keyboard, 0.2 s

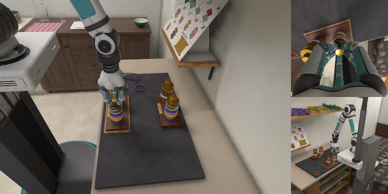R -115 480 509, 0 100 0, -90 0 -44, 21, tips 0 -18 147, 18 -6 146, 11 15 146, -11 15 147, -18 -6 146. Base. Camera 1464, 2 67 74, 100 -3 0

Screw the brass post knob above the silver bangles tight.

> a1 e11 x13 thumb 0 -11 5 index 12 -4 7 middle 9 11 8 ring -8 13 8 little -14 -4 8
